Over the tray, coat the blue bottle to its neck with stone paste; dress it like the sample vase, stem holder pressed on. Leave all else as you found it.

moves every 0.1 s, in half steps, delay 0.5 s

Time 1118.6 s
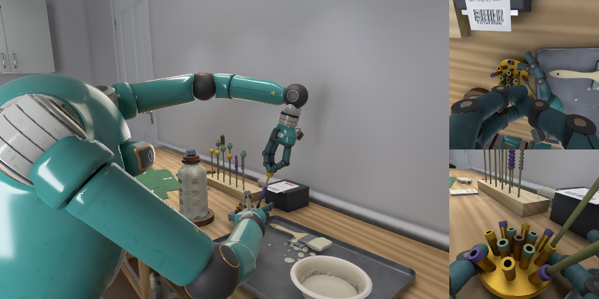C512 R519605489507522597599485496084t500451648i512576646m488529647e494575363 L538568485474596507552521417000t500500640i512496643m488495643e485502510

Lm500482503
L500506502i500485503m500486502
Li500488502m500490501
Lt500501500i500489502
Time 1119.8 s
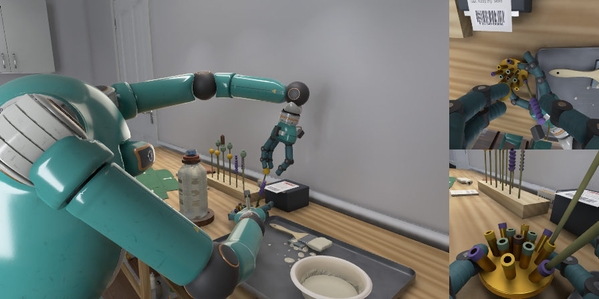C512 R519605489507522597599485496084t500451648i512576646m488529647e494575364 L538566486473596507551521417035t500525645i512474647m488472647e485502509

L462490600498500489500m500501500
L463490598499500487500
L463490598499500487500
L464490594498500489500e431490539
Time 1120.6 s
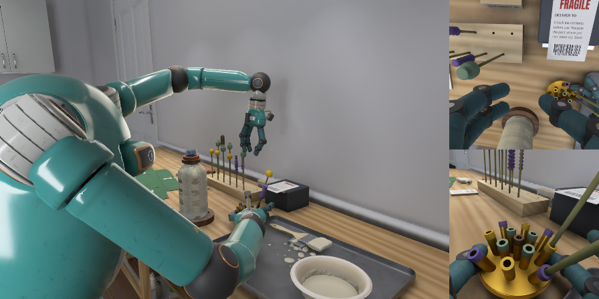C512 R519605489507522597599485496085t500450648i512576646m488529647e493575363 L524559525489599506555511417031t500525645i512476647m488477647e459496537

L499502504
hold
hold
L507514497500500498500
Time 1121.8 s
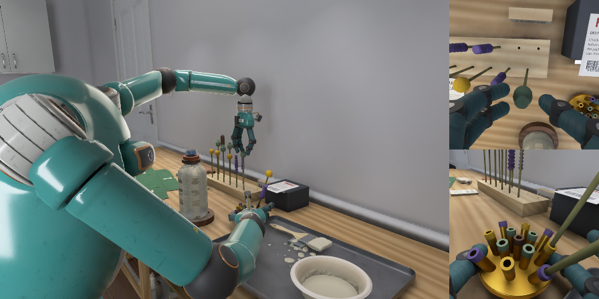C512 R519605489507522597599485496085t500450648i512576646m488529647e493575363 L519564541496600504555506417031t500525645i512476647m488477647e446497545

hold
Lt500496500i500505500m500505500
Lt500494500i500505500m500505500
Lt500494500i500505500m500505500
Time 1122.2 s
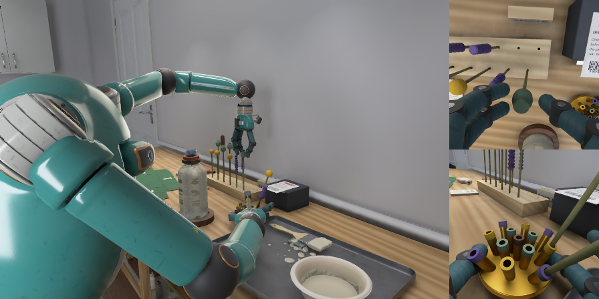C512 R519605489507522597599485496085t500450648i512576646m488529647e493575363 L519566541496600504555506417031t500525645i512476647m488477647e447497545

Lt500495500i500505500m500505500
Lt500499500i500501500m500501500
Lt500489495i500508497m500508497
Lt500478489i500516493m500516493
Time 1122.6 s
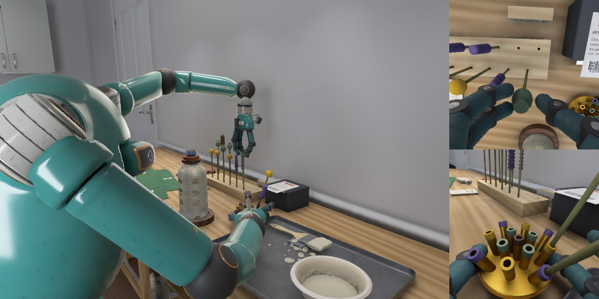C512 R519605489507522597599485496085t500450648i512576646m488529647e493575363 L519566541496600504555506417022t500520646i512481647m488482647e447497545

Lt500472485i500522490m500522490
Li500522490m500520491
hold
Li500523489
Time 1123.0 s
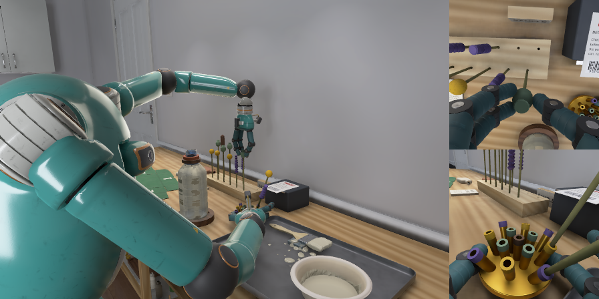C512 R519605489507522597599485496085t500450648i512576646m488529647e493575363 L519566541496600504555506417016t500517646i512484647m488484647e447497545

hold
Lt500478489i500520491m500515493
L502484500
L502456500
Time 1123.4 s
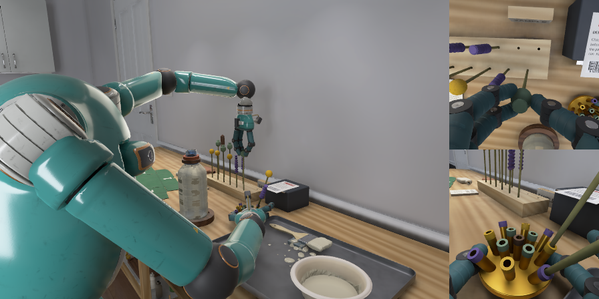C512 R519605489507522597599485496085t500450648i512576646m488529647e493575363 L519566541496600504555506417011t500514645i512485646m488488646e447497545

L484442490
L456446469
L446460442501500496500
L458476414503500495500t500477488i500521491m500516493
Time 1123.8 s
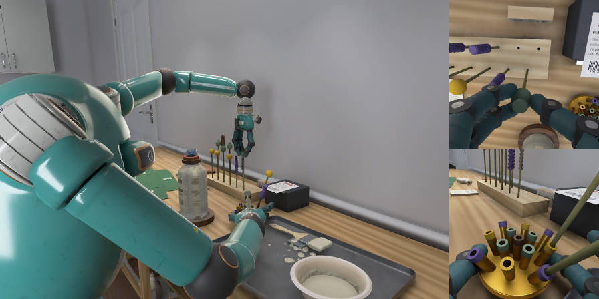C512 R519605489507522597599485496085t500450648i512576646m488529647e493575363 L519566541496600504555506417011t500514645i512485646m488487646e447497545

L475488398506500493500t500474486i500523489m500518492e494482499
L487494390506500491500e510482492
L491496387505500489500e526486486
L491498387505500489500e537488482
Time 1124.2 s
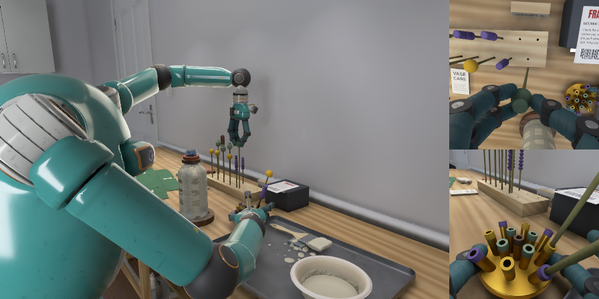C512 R519605489507522597599485496085t500450648i512576646m488529647e493575363 L513554536497600504555505417011t500514645i512485646m488487646e442494546

L493496390504500491500e547488476
L492496391504500491500e554488470
L496504413504500491500e550490469
L501520445503500495500e538498478
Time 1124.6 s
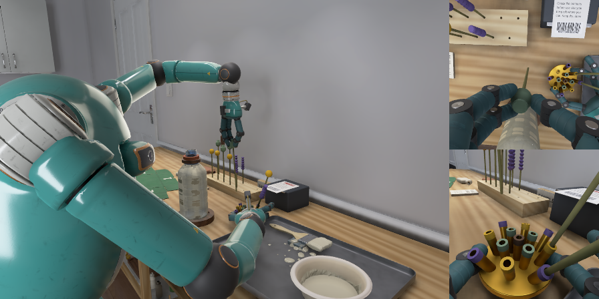C512 R519605489507522597599485496085t500450648i512576646m488529647e493575363 L508551514504600509555505417011t500514645i512485646m488488646e439490546

L502524474e523506489
Le507502497
L500504500498500500500
hold
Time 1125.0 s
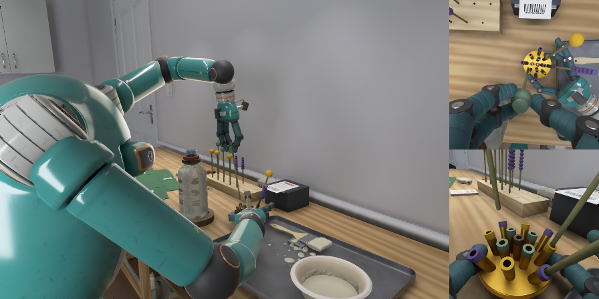C512 R519605489507522597599485496085t500450648i512576646m488529647e494575363 L506551491512598513555504417011t500514645i512485646m488488646e449487541

hold
hold
hold
hold
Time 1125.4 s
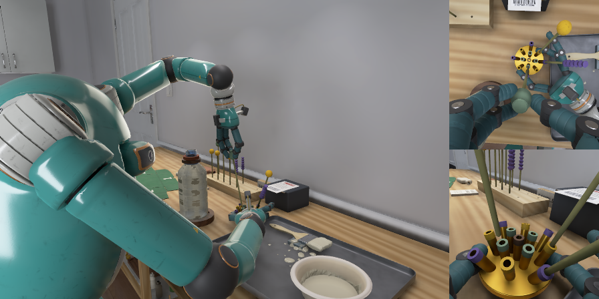C512 R519605489507522597599485496085t500450648i512576646m488529647e493575363 L507554485513598514556504417011t500514645i512485646m488488646e454487537

hold
L503506503
L505510503
L503508503
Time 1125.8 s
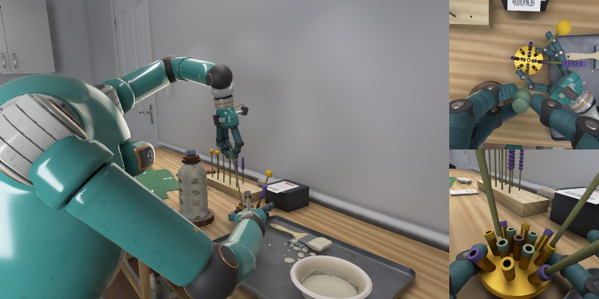C512 R519605489507522597599485496085t500450648i512576646m488529647e493575363 L506554485514598513556504417011t500514645i512485646m488488646e454487538

hold
hold
L500504502
L500506502
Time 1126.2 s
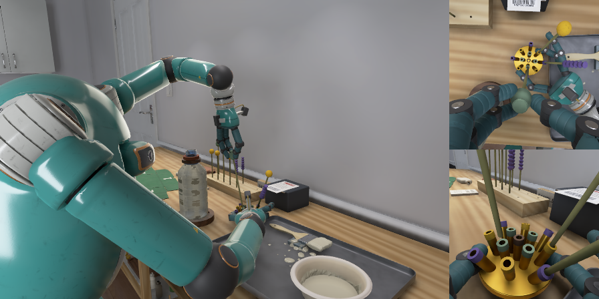C512 R519605489507522597599485496085t500450648i512576646m488529647e493575363 L507555486514598513556504417011t500514645i512485646m488488646e454487538

L501510502
L503514503
L503522503
L503528503
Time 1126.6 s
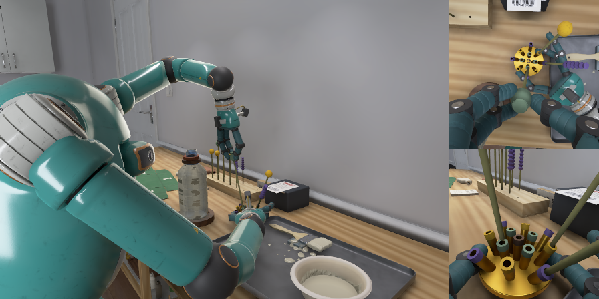C512 R519605489507522597599485496085t500450648i512576646m488529647e493575363 L507555486514598513556504417011t500514645i512485646m488488646e454488538

L503530503
L505532505
L505530505t500476487i500524488
L503528505
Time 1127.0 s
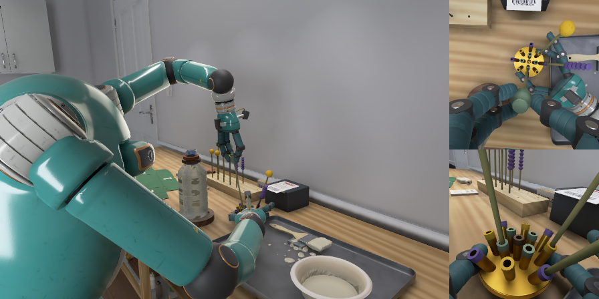C512 R519605489507522597599485496085t500450648i512576646m488529647e493575363 L507557486514598513556503417011t500514645i512485646m488488646e454488538

hold
hold
L501512502
hold
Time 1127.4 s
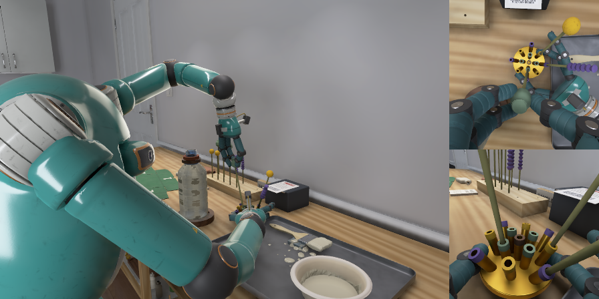C512 R520605489507522597599485496085t500451648i512576646m488530647e493575364 L508562486514598513556503417011t500514644i512485646m488488646e455490538

L502500500500500500500
hold
hold
L500502502
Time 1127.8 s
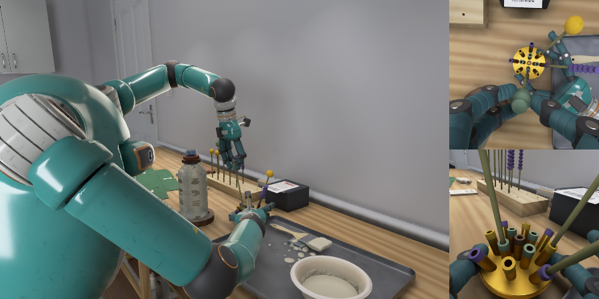C512 R520605489507522597599485496085t500451648i512576646m488530647e493576364 L508563487514598513556503417010t500513644i512485646m488488645e456491538

L500500500
hold
hold
hold
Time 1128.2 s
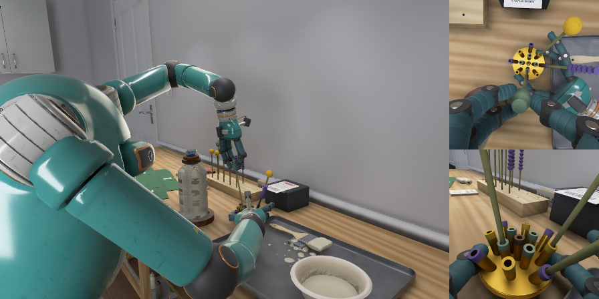C512 R519605489507522597599485496085t500451648i512576646m488530647e493576363 L509563487514598513556503417011t500514644i512485646m488488645e456491538

Lt500477489i500523490m500517493
Lt500489496i500512496m500508497
Lt500500499i500500501m500500501
Lt500501500i500499500m500498500
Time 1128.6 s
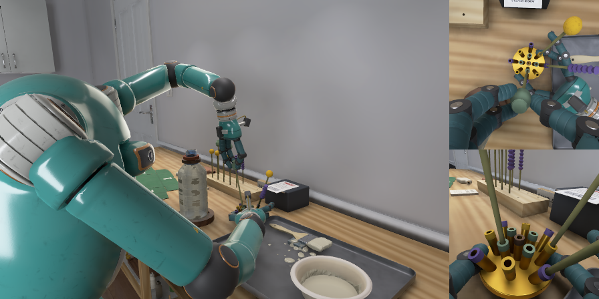C512 R519605489507522597599485496085t500451648i512576646m488529647e493575363 L508563487514598513556503417011t500514644i512485646m488488646e456491538

Lt500502499i500498499m500497499
Li500498499m500498499
hold
Lm500499500
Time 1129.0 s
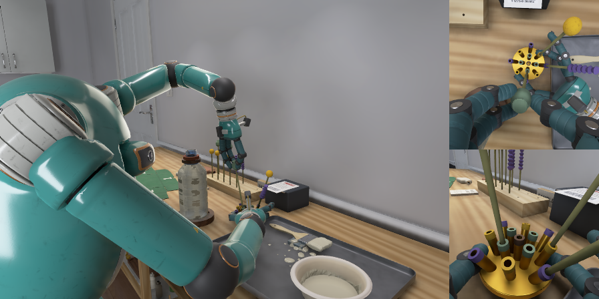C512 R519605489507522597599485496085t500451648i512576646m488529647e493575363 L508563487514598513556503417012t500514645i512484646m488487646e456491538

hold
L498490501i500501500
L494472501501502502500
L496468526501512506500
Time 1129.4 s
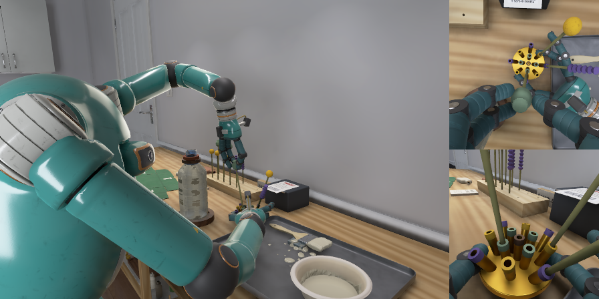C512 R519605489507522597599485496085t500451648i512576646m488529647e493575363 L508563487514598513556503417017t500517644i512481646m488485645e456491538

L502480564501530513500t500501501m500498501
L505494594500542518500t500502501
L507502602499546520500
L508504605502548519500i500499500m500498500
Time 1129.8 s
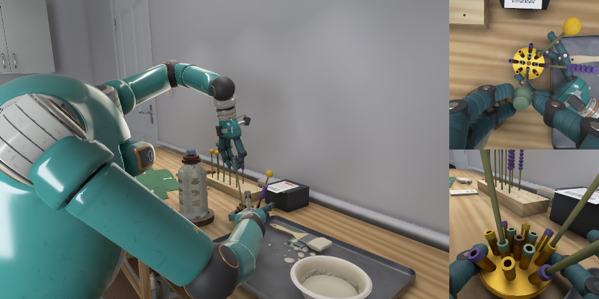C512 R519605489507522597599485496085t500451648i512576646m488529647e493575363 L508561487514598513556503417018t500517644i512481646m488484645e456491538

L509504603502550519500t500501500
L509504603502550519500e484504509
L509504603502548519500t500501501e491502504
L511504603502548519500t500501501e500506502
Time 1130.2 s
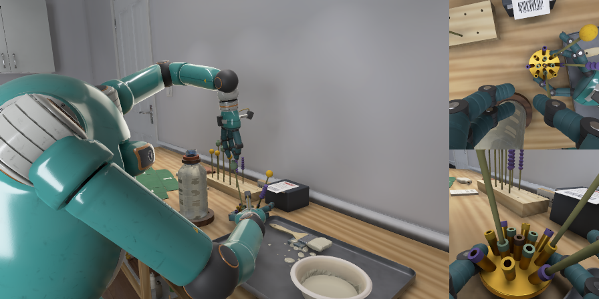C512 R519605489507522597599485496085t500451648i512576646m488529647e493575363 L508557501507599511535508407019t500518645i512482646m488483646e448491542

L509504603502548519500
L507520594502546517500
L508536582503540515500
L505546557502528511500
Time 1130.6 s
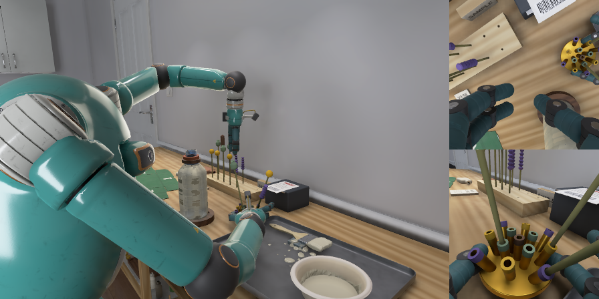C512 R519605489507522597599485496085t500451648i512576646m488529647e494575363 L510558523496599512498512401022t500519645i512481646m488481646e443493545

L503546530501514504500
L502534509
hold
hold
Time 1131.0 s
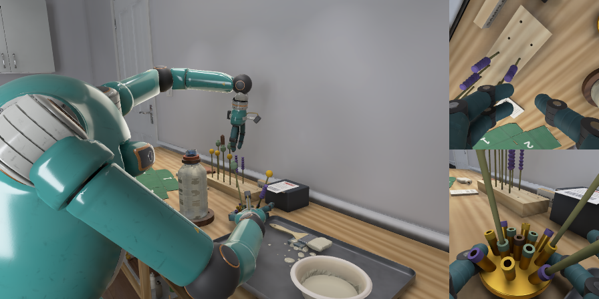C512 R519605489507522597599485496085t500451648i512576646m488529647e494575363 L511561544487598515464510407023t500520646i512481646m488481646e444495546

L500500500
hold
L500512500
L501528496496502501500
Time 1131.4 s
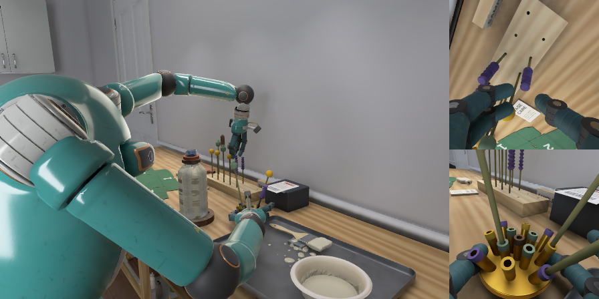C512 R519605489507522597599485496085t500451648i512576646m488529647e494575363 L511569550485598517455508411023t500520646i512481646m488481646e446499546

L501536496
L500536498
L500526500
hold
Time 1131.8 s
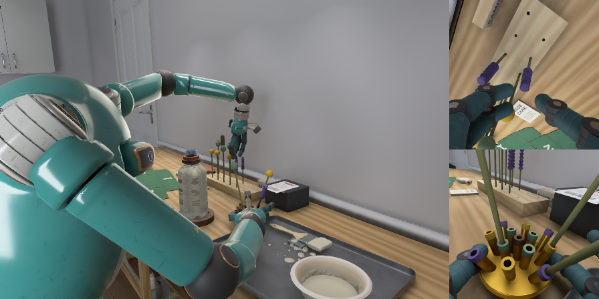C512 R519605489507522597599485496085t500451648i512576646m488529647e494575363 L511569550486598517455509411023t500520646i512481646m488481646e446499546

hold
hold
hold
L502498499t500495500i500504501m500504501
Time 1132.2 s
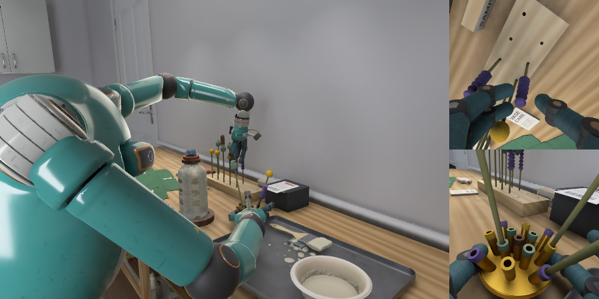C512 R519605489507522597599485496085t500451648i512576646m488529647e494575363 L511577549485598515454507411023t500520646i512481646m488481646e447502546

L505496497
Lt500494500i500504500m500505500
Lt500495500i500506500m500506500
Lt500495500i500506500m500506500
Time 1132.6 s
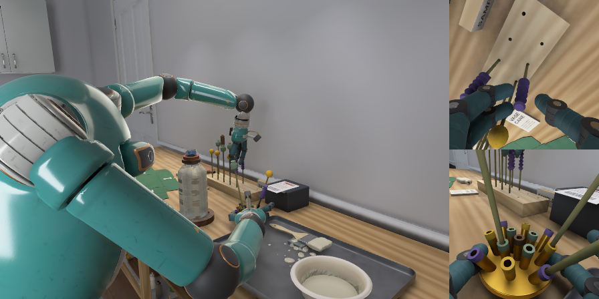C512 R519605489507522597599485496085t500451648i512576646m488529647e494575363 L511577550485598515454507411023t500520646i512481646m488481646e447502546

Lt500495500i500505500m500506500
Lt500495500i500506500m500506500
L502500500t500499500i500503500m500501500
Lt500496498i500503498m500503498
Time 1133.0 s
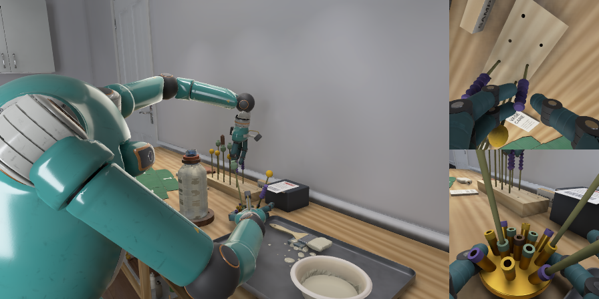C512 R519605489507522597599485496085t500451648i512576646m488529647e494575363 L512577549485598515454507411013t500515646i512485647m488485647e447502546

Lt500494496i500504497m500505497
Lt500494497
Lt500494498i500505499
Li500506498m500503499
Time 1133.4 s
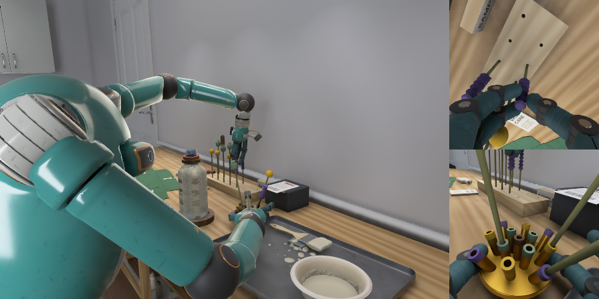C512 R519605489507522597599485496085t500451648i512576646m488529647e494575363 L512577549485598515454507411004t500511646i512490648m488490648e447502546

L500498502
L500476502
L497452497t500495498i500505499m500502500
L477442484t500496499i500504499m500501500
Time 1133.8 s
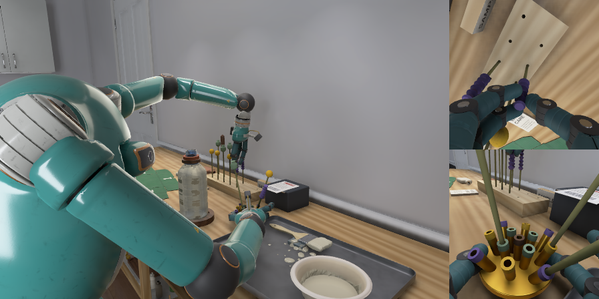C512 R519605489507522597599485496085t500451648i512576646m488529647e494575363 L512577549485598515454507411001t500509645i512490646m488492646e448502546

L456450467e455466510
L450466441501496494500i500506498
L456484418503492486500t500496498
L467500404504490482500
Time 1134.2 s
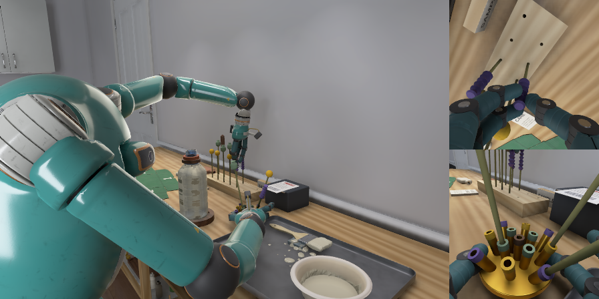C512 R519605489507522597599485496085t500451648i512576646m488529647e494575363 L512573549485598515455507411001t500509645i512490647m488492646e447501546

L477504398505490479500t500495497m500502499
L481506395507490477500t500496498
L483506395507488477500m500501500
L483506395505488477500e531492489
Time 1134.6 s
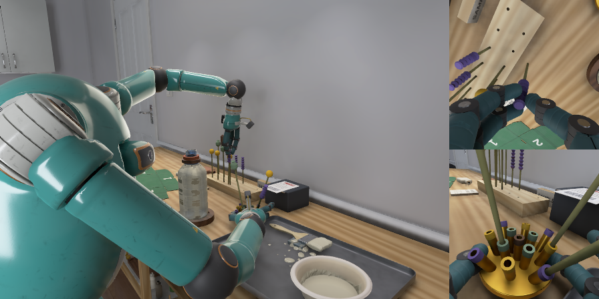C512 R519605489507522597599485496085t500451648i512576646m488529647e493575363 L503564540489598516456510410001t500509646i512490647m488492647e439495547

L483506397505488477500e545492482
L481508397505488477500e564496472
L483506395505488477500
L484508400505488477500
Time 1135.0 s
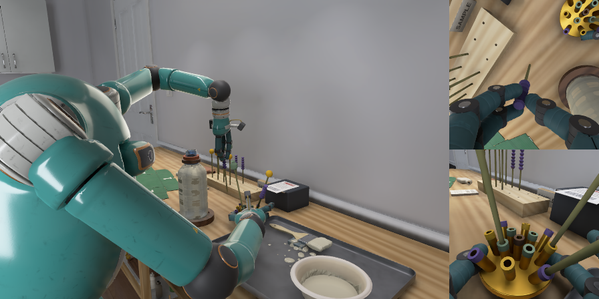C512 R519605489507522597599485496085t500451648i512576646m488529647e493576363 L499564518504598521466521408001t500509645i512490647m488493646e435494548

L485508406505488479500
L493516435504492484500
L504524466502496490500
L507520489
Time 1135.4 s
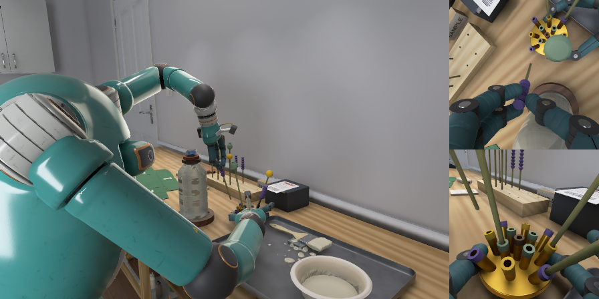C512 R519605489507522597599485496085t500451648i512576646m488529647e493575363 L495565495519595526478530407001t500509645i512490647m488492647e445492544

hold
hold
hold
L500502500
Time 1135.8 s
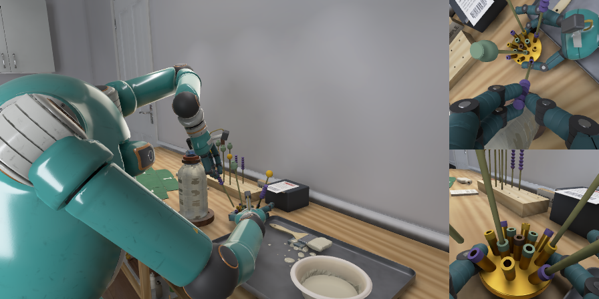C512 R519605489507522597599485496085t500451648i512576646m488529647e493575364 L493568478531590531488536408001t500509645i512490647m488492647e465494533

hold
hold
L500502500506496499500
L500504498511494498500
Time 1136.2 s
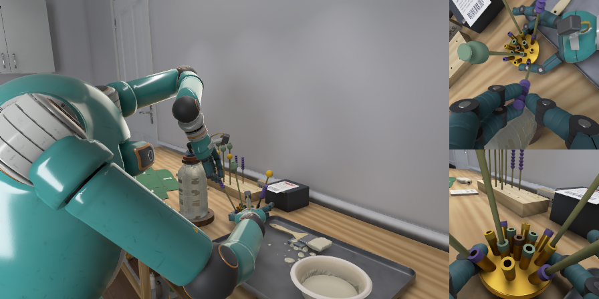C512 R519605489507522597599485496085t500451648i512576646m488529647e493575363 L494570477531590531489536407001t500509645i512490647m488492647e467496531

hold
hold
L500502502502500500500
hold
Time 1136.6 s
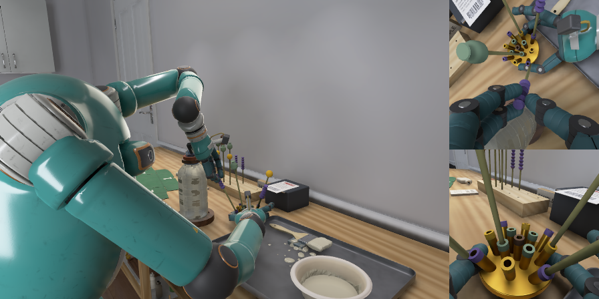C512 R519605489507522597599485496085t500451648i512576646m488529647e493575363 L494570477531590532489537408001t500509645i512490647m488492647e467497531

hold
hold
L502502500
L504504501
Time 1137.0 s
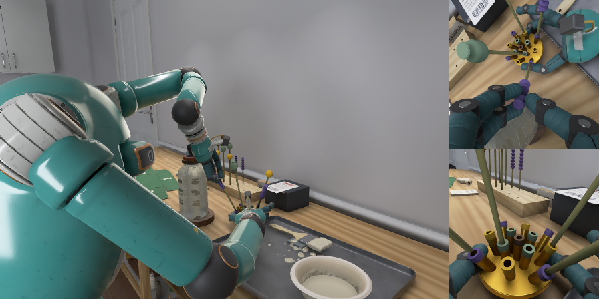C512 R519605489507522597599485496085t500451648i512576646m488529647e493575363 L494570477531588537492541409001t500509645i512490647m488492647e471497528

L504508501
L506510501
L505512503
L505512503
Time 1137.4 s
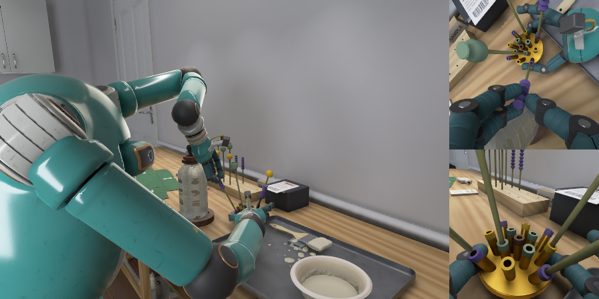C512 R519605489507522597599485496085t500451648i512576646m488529647e493575364 L494571477531588537492541409001t500509645i512490647m488492647e471497527

Li500506497
Lm500502499
Li500507497
hold
